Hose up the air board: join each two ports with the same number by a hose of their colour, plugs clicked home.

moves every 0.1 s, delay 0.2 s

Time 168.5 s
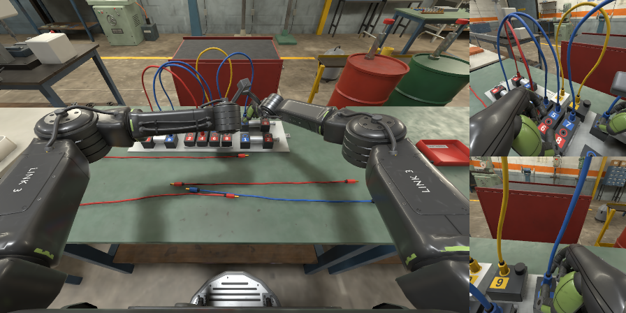C549 R510616409449583520526493596011t518529607i517565608m507544571r490540561l478540556e569560312 L491598373528583549582506443013t517473606i517433608m506457574r490460566l479461560e426556311 E500549

R499482498t500505500i501495500
R499491498500500499500
Ri501496500
Rt500502500i500498500
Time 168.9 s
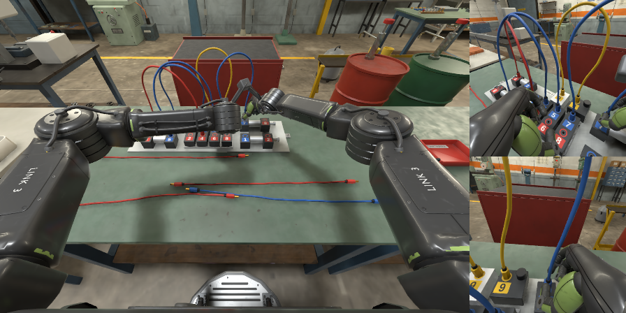C549 R510611409449583520526493596006t518532607i518562608m507544574r490541566l479539559e570557313 L491598373528583549582506443013t517473606i517433608m506457574r490460566l479461560e426556311 E500549

hold
Rt500499499i500497499
Rt500498500i500499500
Rt500501499i500497499
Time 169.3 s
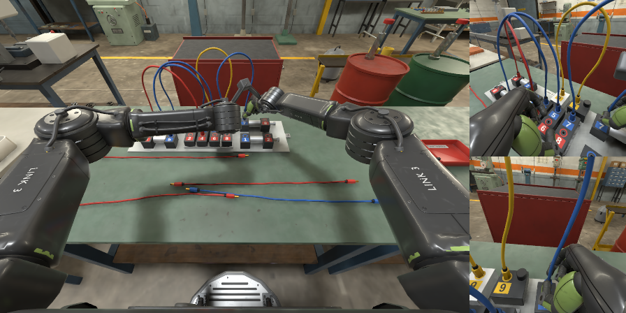C549 R510611409449584520526493596002t518535606i518559608m507544574r490540566l479539559e570557312 L491598373528583549582506443013t517473606i517433608m506457574r490460566l479461560e426556311 E500549

R500502498t500500501i500501500
R500505498t500502500
R499506497t500501500
R499506497t500502500
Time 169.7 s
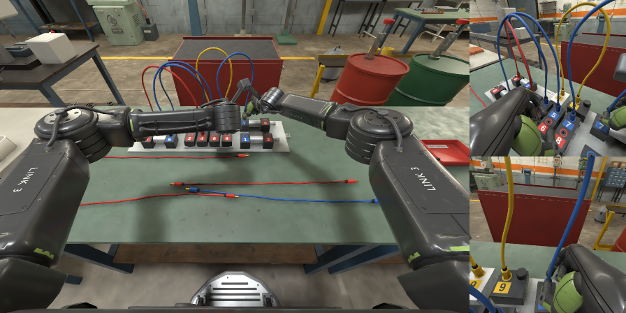C549 R510612409449584520526493596001t518535606i518558607m507544574r490540566l479539559e569558313 L491598373528583549582506443013t517473606i517433608m506457574r490460566l479461560e426556311 E500549

R499508498t500503501
R499510498t499503501
R500513497499500499500t499498501
R501518497t499501499i501495498m500500498r500500498l500500499
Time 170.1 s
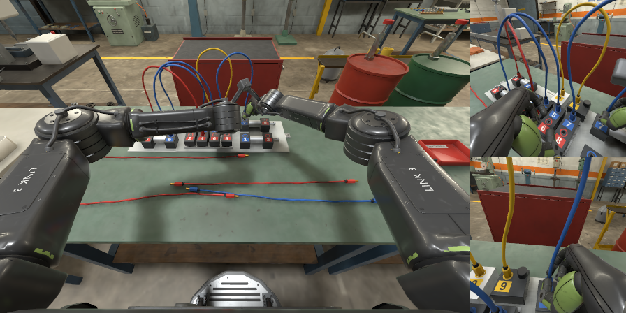C549 R509613410449583521526492596000t519539605i519559607m507544574r490540566l479539559e569559313 L491598374528583549582506443013t517473606i517433608m506457574r490460566l479461560e426556312 E500549

R501521497t499505497i501491496m500500497r500500497l500500497
R501522496498500498500t499508497i502490496m500500497l501500497
R501519497m500500497r499500497l501501497
Ri501490497m500500497r499500497
